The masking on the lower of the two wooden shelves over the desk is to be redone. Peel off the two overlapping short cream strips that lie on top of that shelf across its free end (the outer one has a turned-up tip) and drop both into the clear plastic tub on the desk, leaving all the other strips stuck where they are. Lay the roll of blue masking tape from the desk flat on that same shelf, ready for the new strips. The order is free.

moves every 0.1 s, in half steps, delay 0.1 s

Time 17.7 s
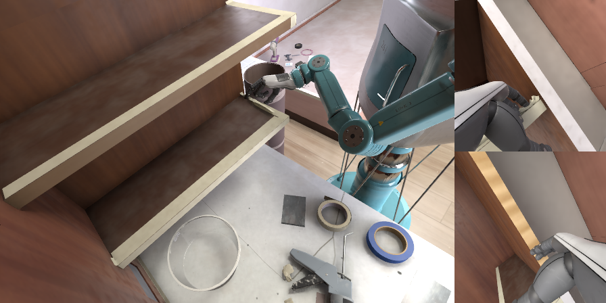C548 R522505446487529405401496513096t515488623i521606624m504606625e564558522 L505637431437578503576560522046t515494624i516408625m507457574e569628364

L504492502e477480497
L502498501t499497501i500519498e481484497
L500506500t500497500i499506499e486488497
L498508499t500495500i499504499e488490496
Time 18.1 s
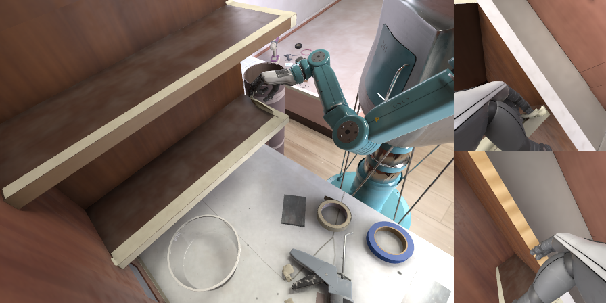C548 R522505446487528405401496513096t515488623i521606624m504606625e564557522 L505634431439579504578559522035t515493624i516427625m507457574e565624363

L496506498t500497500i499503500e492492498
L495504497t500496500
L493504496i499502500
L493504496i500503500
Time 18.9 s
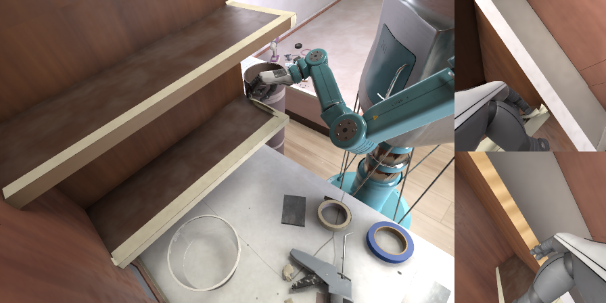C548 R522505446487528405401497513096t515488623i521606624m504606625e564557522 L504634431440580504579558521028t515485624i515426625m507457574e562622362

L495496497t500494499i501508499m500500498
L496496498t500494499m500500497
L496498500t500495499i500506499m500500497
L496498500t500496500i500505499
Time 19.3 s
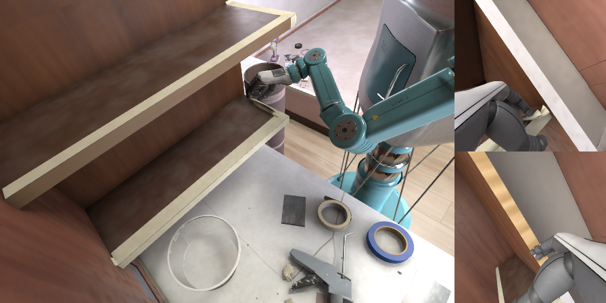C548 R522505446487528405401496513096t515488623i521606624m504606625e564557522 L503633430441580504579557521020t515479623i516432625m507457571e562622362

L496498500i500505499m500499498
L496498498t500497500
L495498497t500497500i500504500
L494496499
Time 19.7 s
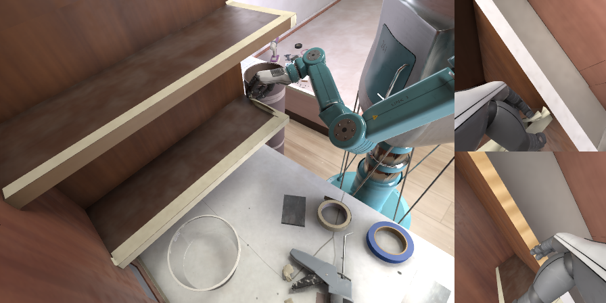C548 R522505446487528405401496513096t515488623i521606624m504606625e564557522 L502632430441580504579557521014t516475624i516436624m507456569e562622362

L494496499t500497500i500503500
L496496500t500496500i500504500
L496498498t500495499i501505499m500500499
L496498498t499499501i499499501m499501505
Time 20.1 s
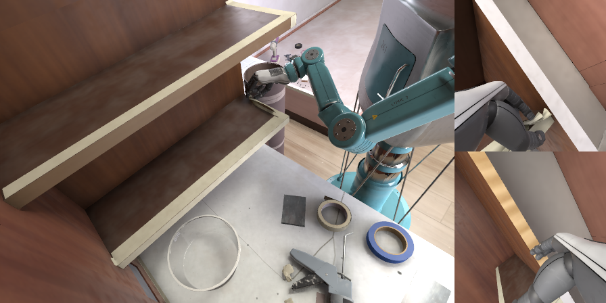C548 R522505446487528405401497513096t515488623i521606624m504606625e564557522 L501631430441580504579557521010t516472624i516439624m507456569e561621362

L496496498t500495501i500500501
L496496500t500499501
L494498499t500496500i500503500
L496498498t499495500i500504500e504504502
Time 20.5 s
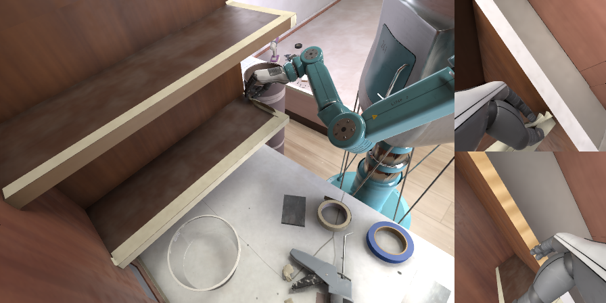C548 R522505446487528405401496513096t515488623i521606624m504606625e564557522 L500631430441580504579557521005t516468624i516440625m506457573e561621362

L498498499i500504500e505506503
Lt500496500i501504500
Lt500495500i500504500
L498500499t500495500i500504500
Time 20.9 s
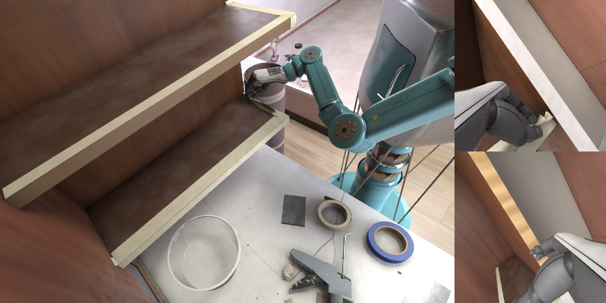C548 R522505446487528405401496513096t515488623i521606624m504606625e564557522 L499630429441580504579557521000t515464625i516444625m506457574e561621362

Lt500496500i500504500
Lt500499499i501505499
Li501506499
hold
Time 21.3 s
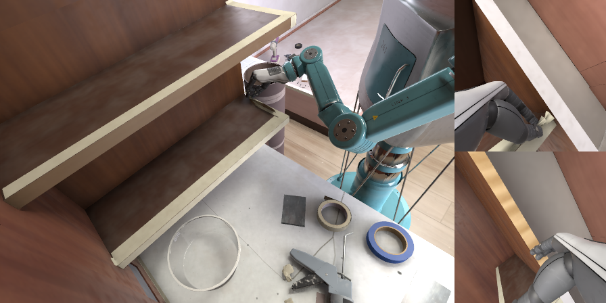C548 R522505446487528405401496513096t515488623i521606624m504606625e564557522 L499630429441580504579557521000t515464625i517448626m506457574e561621362

hold
Lt500494499
Lt501491498i501506498m500500499
Lm501500498
Lt501491497i501507497m501500497
hold
Lm500499498
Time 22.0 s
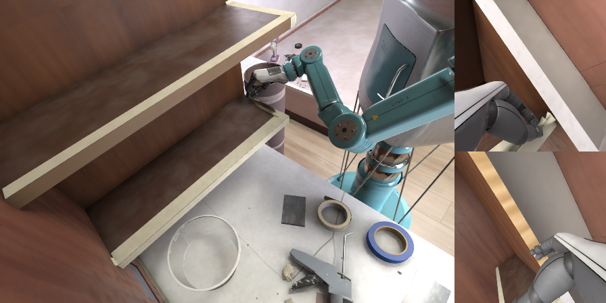C548 R522505446487528405401496513096t515488623i521606624m504606625e564557522 L499630429440580504579558521000t515464625i517449625m506457572e561621362

hold
hold
Lm500500499
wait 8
Li501507498
hold
L496496495
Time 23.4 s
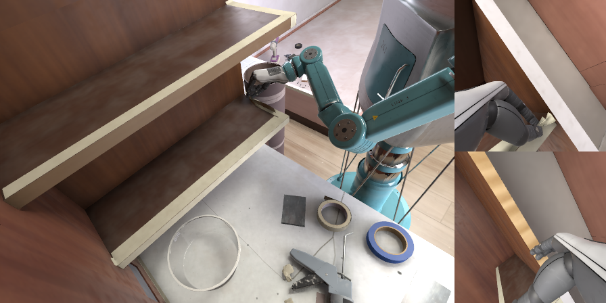C548 R522505446487528405401496513096t515488623i521606624m504606625e564557522 L499630429441580504579557521000t515464625i517449625m507456569e561621362

L492488489e502502496
L488480485e506508497
L483476480e505504496
L481478479t499488497i501505498
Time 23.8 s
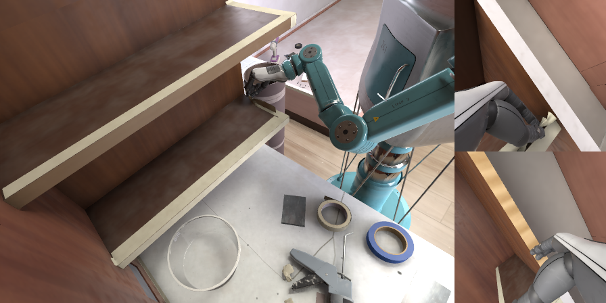C548 R522505447487528405401496513096t515488623i521606624m504606625e564558522 L498628428441581504579557521000t518467625i517452625m507456569e562622362

L481478479i501503499
L485482481t496485496
Lt499490497i501504499
L500498500t499489497i501507498m500500498
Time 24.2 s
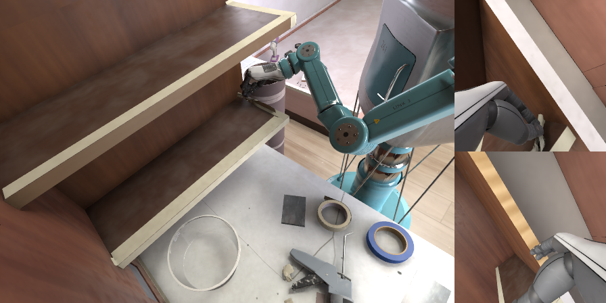C548 R522505446487529405401497513096t515488623i521606624m504606625e564557522 L495624425441580504579557522000t517463625i518452625m507456569e561621360

Lt499488497i501508497m500500497
Li501508497m500500497
Lm500500497
Lt499487496i501510496m500500497
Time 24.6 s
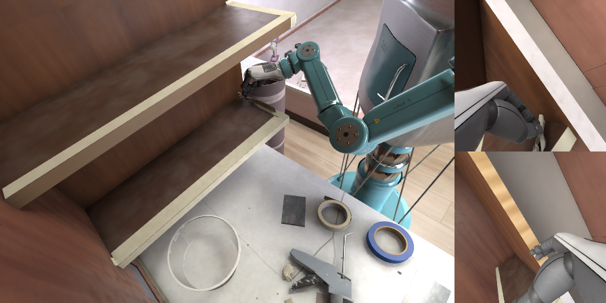C548 R522505446487528405401497513096t515488623i521606624m504606625e564557522 L495624425441580504579557521000t517462625i518452625m507456566e561621360

Lt500484495i502512495
Lt500482494i502514494m500499498
Lt500480493i501516493
Lt501480492i498517492
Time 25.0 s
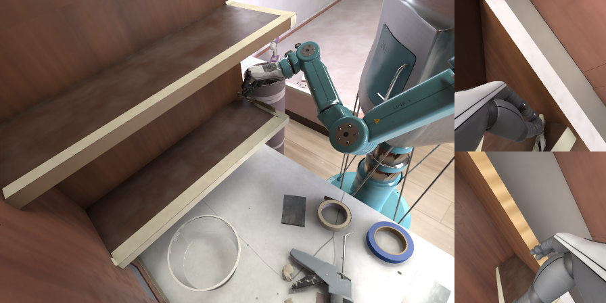C548 R522505446487528405401497513096t515488623i521606624m504606625e564557522 L495624425441580504579557521000t516461625i521452625m507456563e561621360

Lt502481493i501517492
Lt503479492i503518492
Lt503477491i503520490
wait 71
L502496488
L508490472501498503500
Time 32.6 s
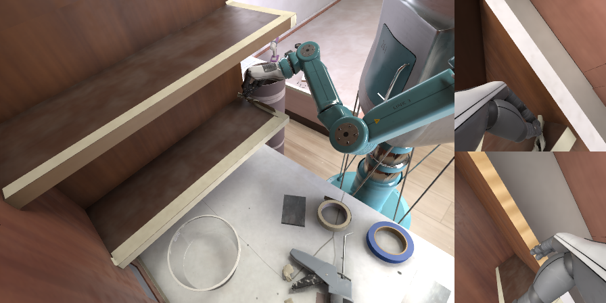C548 R522505446487528405401497513096t515488623i521606624m504606625e564557522 L495624425441580504579557521000t513461625i518453624m507455563e561621360

L511484461502498505500
L511482456502498505500
L510482454503496504500
L510482454503496504500
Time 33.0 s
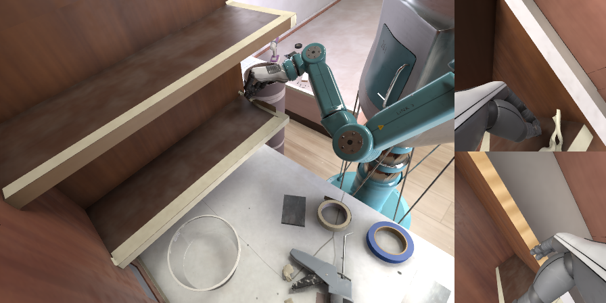C548 R522505446487528405401496513096t515488623i521606624m504606625e564557522 L497621419439579504577559523000t513461625i518453624m507455563e562623354

L510480454502498505500t502497499i499496501m500501504
L510482454500498504500t501498499i499495501m500501507
L510482454501496503500t501497499i499497501m500501508
L510482454503496504500t501494498i501503499m500500504e518516473
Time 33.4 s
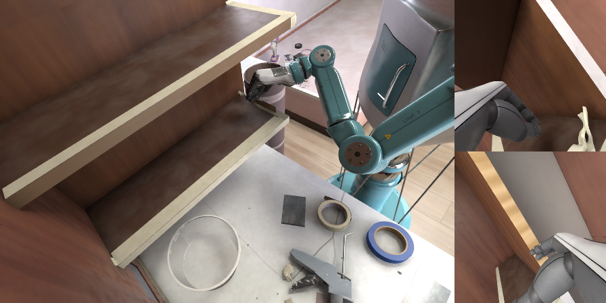C548 R522505446487528405401497513096t515488623i521606624m504606625e564557522 L499617407436577504575562525000t514461625i517449625m507456566e563624345

L510482454502498505500m499500500e530524477
L510482454502498505500i501505498m500500498e533524479
L507482452502496505500i500504499m500500498e532522481
L502484452503496506500e531520480
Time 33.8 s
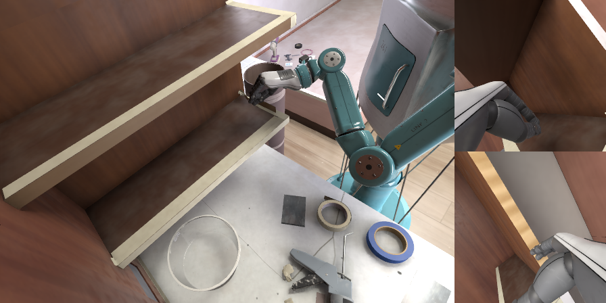C548 R522505446487528405401496513096t515488623i521606624m504606625e564557522 L502612397433574504572563528000t514459624i518449626m506456570e568628340

L498484447503496508500e525510470
L496484442503496508500
L491486439504494509500t501496499i501503499
L486486436506494510500
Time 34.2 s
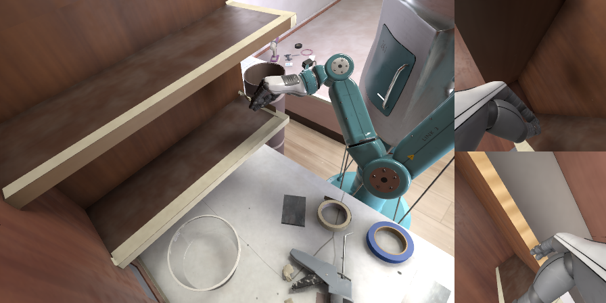C548 R522505446487528405401497513096t515488623i521606624m504606625e564557522 L501609386430571504568566531000t514459624i517449626m506456569e574630333

L483486437505494512500
L481488436503494511500t501498499i500499500m500500501
L479488435503494511500t500499499m500500502
L481488436505494512500i499498500m500500503
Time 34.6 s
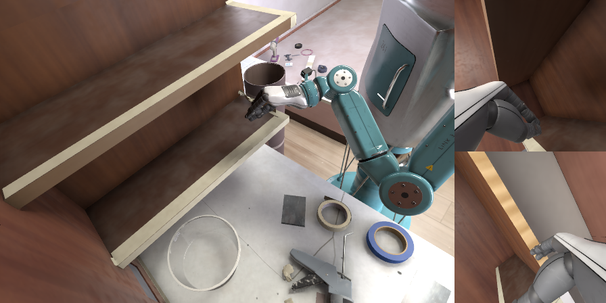C548 R522505446487528405401497513096t515488623i521606624m504606625e564558522 L498606374425566503562569536000t514460625i518450625m506456569e577628322

L482488439506494510500i500498500m500500503
L482488443504494509500t501496499i500499500
L485492454503496508500
L491494469503496506500
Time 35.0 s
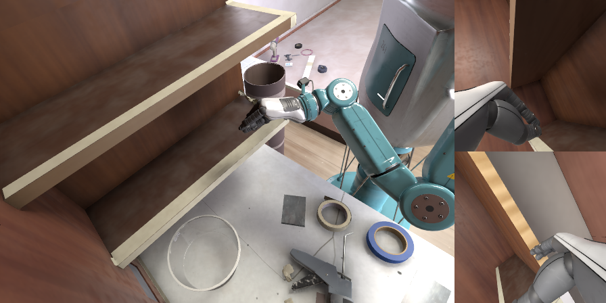C548 R522505446487528405401496513096t515488623i521606624m504606625e564558522 L493603359420559502555573541000t514462624i518451625m506456572e582625313

L495496484m500500499
hold
L500500500i500498500
hold
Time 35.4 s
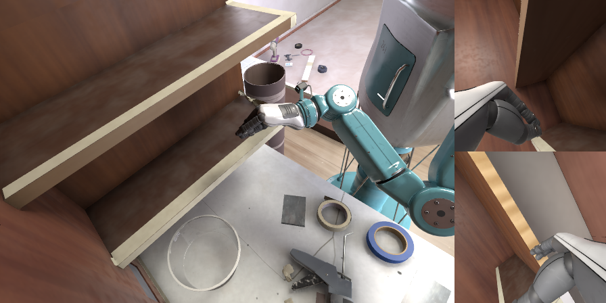C548 R522505446487528405401497513096t515488623i521606624m504606625e564557522 L492602355418557502552573543000t514462624i518451625m506456571e583624310

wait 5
Li500498500
hold
Lt500497498
hold
hold
Lt501495499i500499500m500500499
L499500502i501499500
L501502512501500498500t501497499i501497500
L502504526503500495500t500500499i500494501m500500502
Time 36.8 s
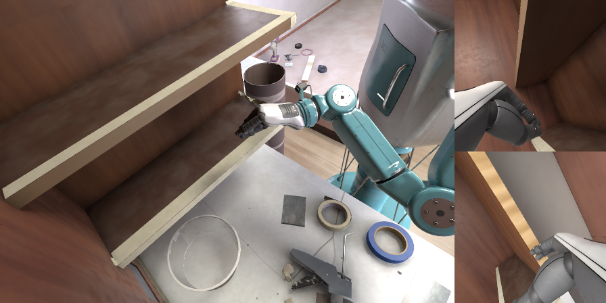C548 R522505446487528405401496513096t515488623i521606624m504606625e564557522 L492602355418557502552573543000t514462624i519451625m506456571e583625311

L504508545506500489500t500507500i499488502m500500504
L505510561509502487500t500502500i499491501
L507512578511502483500t501505501i498485502
L508514590513500480500t501500500i498494499
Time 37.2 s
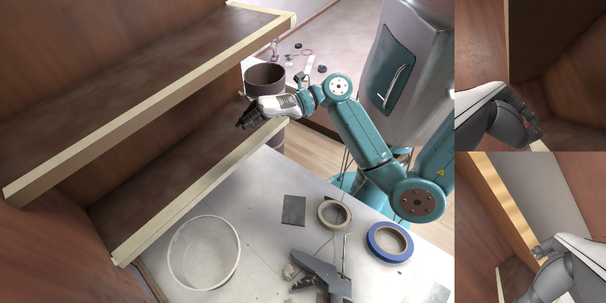C548 R522505446487529405401497513096t515488623i521606624m504606625e564557522 L493604366423563506558567547000t514465624i518446626m506456574e579627318

L507514596514500478500t501506500i498490499
L508514598514500478500t500499500i499501498e471510604
L508518598514502478500t500504500i499495499e478506603
L507520596511502479500t500507500i499492500e484498596
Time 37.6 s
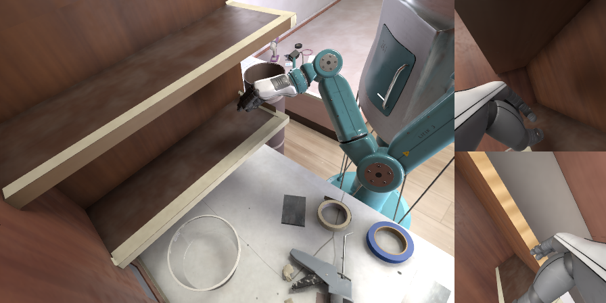C548 R522505446487529405401497513096t515488623i521606624m504606625e564557522 L495607384432573511567554552006t515469624i516438626m506456574e571630339

L502524591512502481500t500512500i499487500e488492584
L502526589512500481500t500509500i499490500e490488576
L501530586512500481500e480478555
L498530582511502483500e469468534
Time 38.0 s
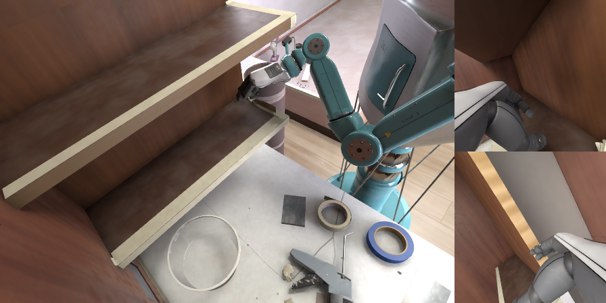C548 R522505446487529405401496513096t515488623i521606624m504606625e564557522 L497613407446582519574537556021t515478624i515427626m506456574e568629358

L496528568509502487500e468468522
L497526555508500488500e476474519
L496524538505500491500i500501500e483480511
L493522526e484484501
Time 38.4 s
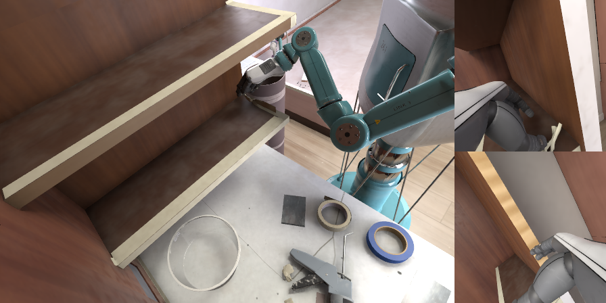C548 R522505446487528405401497513096t515488623i521606624m504606625e564557522 L496620421453585524577526558023t514479624i515426625m506456574e563622364

L492524516501502498500e484486492
L492526512e489490490
L491524509e496496495
L494522508
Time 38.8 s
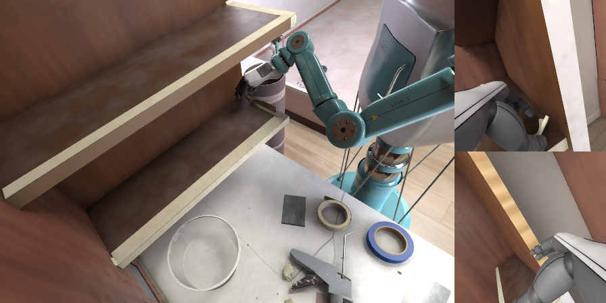C548 R522505446487529405401497513096t515488623i521606624m504606625e564557522 L495625424455586525578525557022t514479624i515427625m506456574e559619364

L495514504
hold
hold
Lt501499501i500503500
Lt500498500
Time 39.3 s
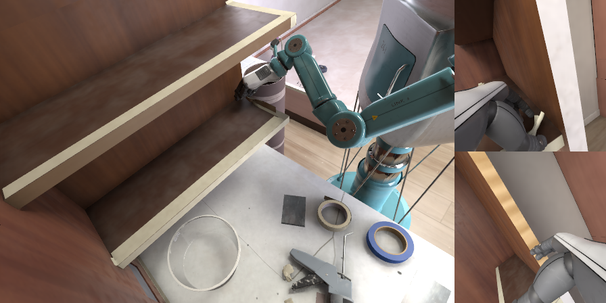C548 R522505446487528405401496513096t515488623i521606624m504606625e564557522 L494627425455586525578525557022t515479624i515427625m506456574e560619364

Lt501492499i501509498m500500498
Lt501485496i502515496m500500497
Lt501486497m500500497
Lt501487497i501511497m500500497
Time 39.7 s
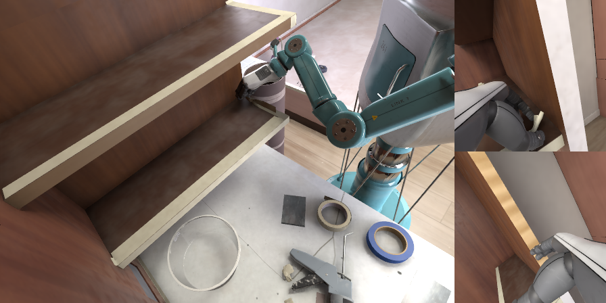C548 R522505446487528405401497513096t515488623i521606624m504606625e564558522 L494627425455586525578524557006t516469622i517439623m506456572e560620364

Lt499505502i498494503m500500503
Lt499506502i498493503m500500503
Lt500500501i500500501m500500501
L499502502t500501501i500500501m500500501
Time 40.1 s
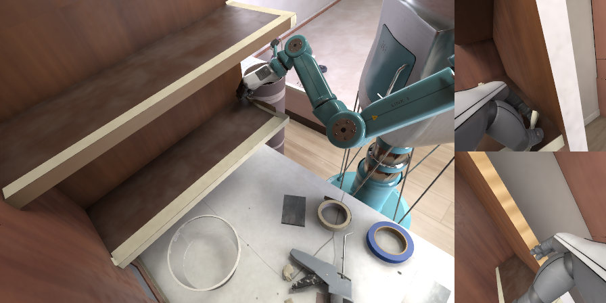C548 R522505446487528405401497513096t515488623i521606624m504606625e564557522 L494627425455586525578525557007t515469623i515438625m507456574e560620364

Lt500495499i500504499m499500500
Lt499502501i499497501m500500501
Lt500498500i500502500
Lt500502501i500498501m500500501
Lt500499500i500501500
Lt500492498i501508498m500500498
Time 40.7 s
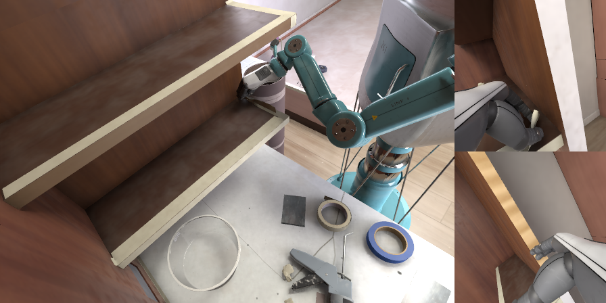C548 R522505446487528405401497513096t515488623i521606624m504606625e564557522 L494627425455586525578525557004t515467624i516440625m506457574e560620364

Lt499500500i499500500m499500500
Lt500494498i501506498m500500499
Lt500503501i500497501m500500501
hold
Lt500497499i500503499m500500499
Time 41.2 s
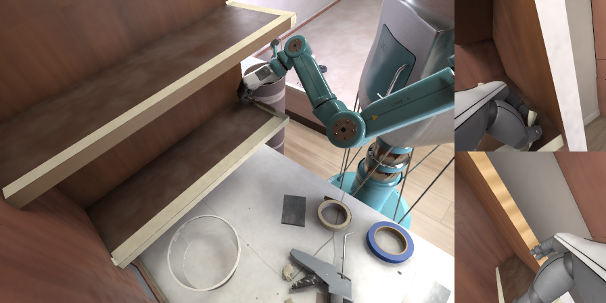C548 R522505446487528405401497513096t515488623i521606624m504606625e564558522 L494628425455586525578525557000t515464623i516443624m506457574e560620364

Lt501488496i502512496m500500497
Lt502483494i503517493
Li502512495m500500497
Lt499504503i498494503m500500503
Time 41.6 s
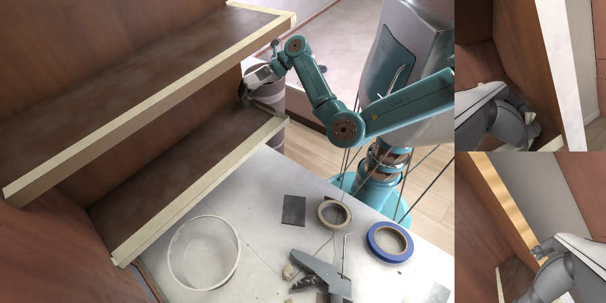C548 R522505446487528405401497513096t515488623i521606624m504606625e564558522 L494627425455586525578525557000t516459622i518449623m506456571e560620364

Lt500501501i499498501m500500502
Lt501493498i501507498m500500499
Lt500503501i500497501m500500501
Lt499502502i499497502m500500502
Lt500500502i500500502
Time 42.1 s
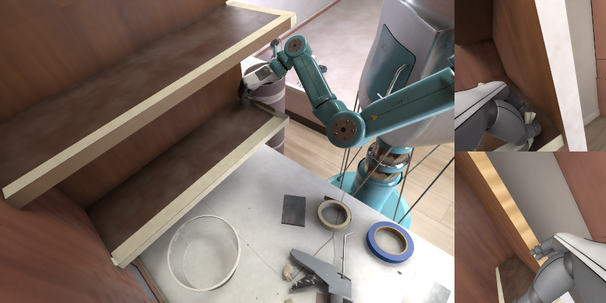C548 R522505446487528405401497513096t515488623i521606624m504606625e564558522 L494627425455586525578525557000t516459623i517448624m506456571e560620364

Lt500496501
Lt500494500i501506499
Lt500493499i501507498
Li501504499
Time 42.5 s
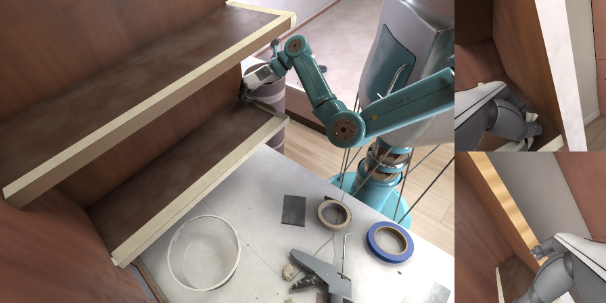C548 R522505446487528405401497513096t515488623i521606624m504606625e564558522 L494627425455586525578525557000t515460625i517447626m506456574e560620364

Lt500491497i501509497m500500499
Lt502484493i503517493m500500497
Lt502478490i504523490
Lm500500497
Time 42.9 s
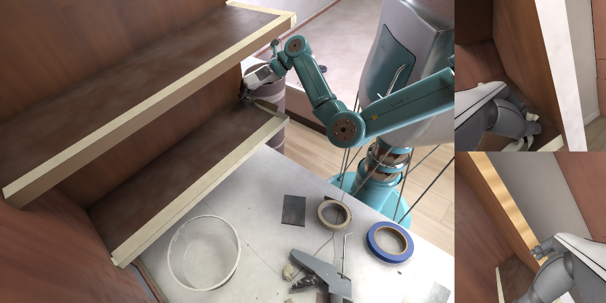C548 R522505446487528405401497513096t515488623i521606624m504606625e564558522 L494628425455586525578525557000t515458625i517448626m506456573e560620364

Lm500500497
Lm500500497
Lm500500497
Lm500500497
Lm500500497
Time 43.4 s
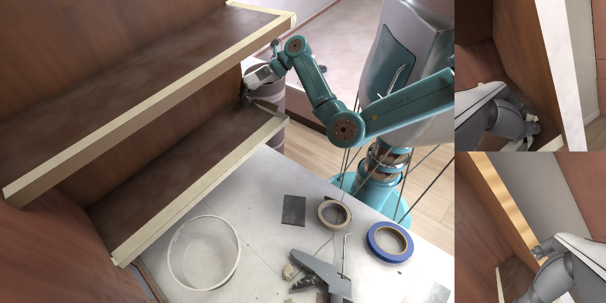C548 R522505446487528405401497513096t515488623i521606624m504606625e564557522 L494628425455586525578525557000t514458624i517449625m506456567e560620364

Lm500500497
Lm500500497
hold
Lm500499498
hold
L504492493500498504500e496496491
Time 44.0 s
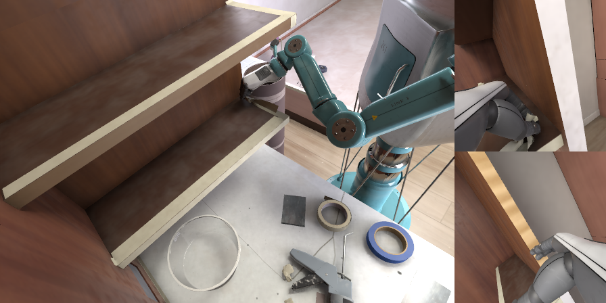C548 R522505446487528405401497513096t515488623i521606624m504606625e564558522 L494628425455586525578525557000t514458624i517449625m506456563e560620364

L506484488500496509500e492494485
L509478482499496511500e499502488
L509476482497496510500e506508492
L508476480497496510500e510512494
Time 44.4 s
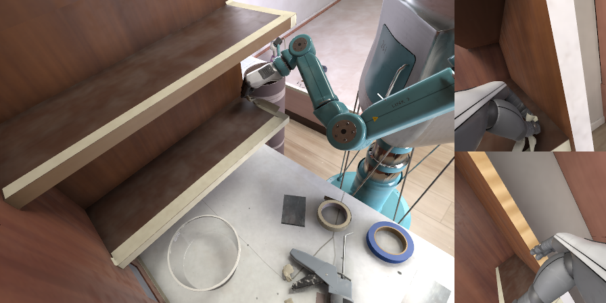C548 R522505446487528405401497513096t515488623i521606624m504606625e564558522 L495624422449583523575530559000t514458624i517449625m506455563e559619362

L509480478497496510500e516518495
L510482472496496512500e522524493
L508480466498496512500e523524487
L510480458498496512500e517520475
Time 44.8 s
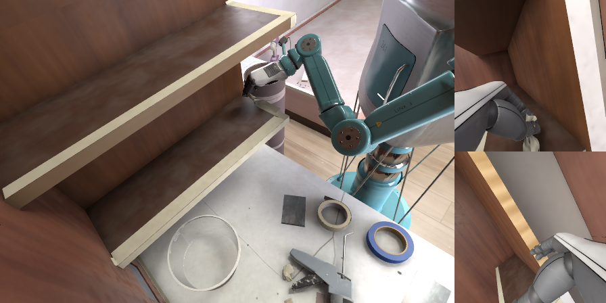C548 R522505446487528405401497513096t515488623i521606624m504606625e564557522 L497619417442579520571537560000t514458624i517449625m506455563e562623360

L511484452498496512500e510514463
L511486449498496512500
L509484448498494512500i504520491
L511486449496494512500
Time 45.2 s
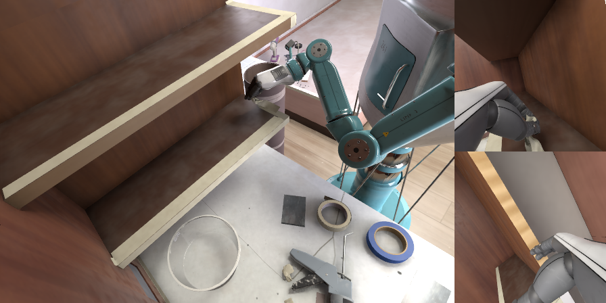C548 R522505446487528405401497513096t515488623i521606624m504606625e564558522 L499615407434573518566544562000t513458624i517449625m506455563e565626353

L511484449496496512500
L508484450496496512500
L506486449498496512500
L504486448498496512500e526514466
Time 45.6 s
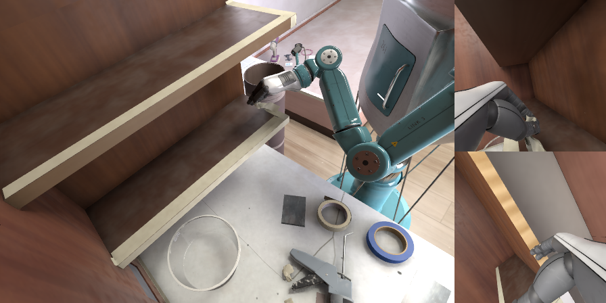C548 R522505446487528405401496513096t515488623i521606624m504606625e564558522 L500612396428568514559551563000t513458624i517449625m506455563e567628344

L501486446497496510500e534520473
L495486441497496510500e535518471
L491486435497496510500
L488484431499496511500
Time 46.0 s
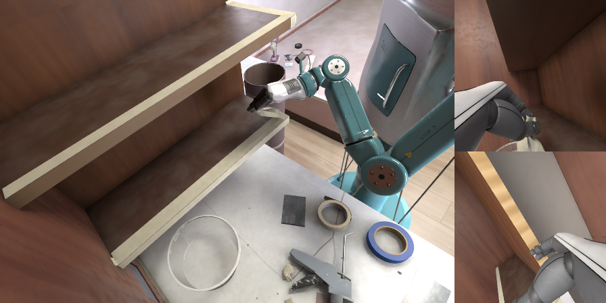C548 R522505446487528405401496513096t515488623i521606624m504606625e564557522 L500609383422562511554556563000t513458624i517449625m506455563e573631337

L484484431497496510500
L481486432498496508500
L481486432498496508500
L482486434498498508500
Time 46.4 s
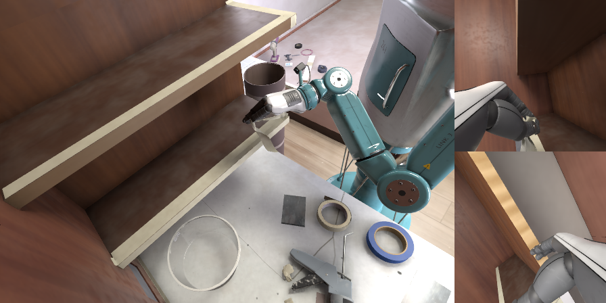C548 R522505446487528405401497513096t515488623i521606624m504606625e564557522 L496605368418557508548560564000t513457624i517449625m506455563e577629325

L483486437499498506500
L485490450499498506500
L489492465
L494496481
